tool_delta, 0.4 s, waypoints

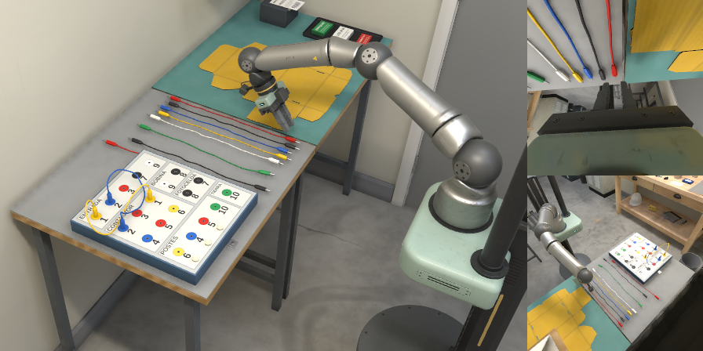R 140 1227 1600, 53 81 -27, 45 0 89, 20. Camera 1284, 4 67 74, 100 -6 0

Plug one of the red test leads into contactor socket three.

R518500538500484500500
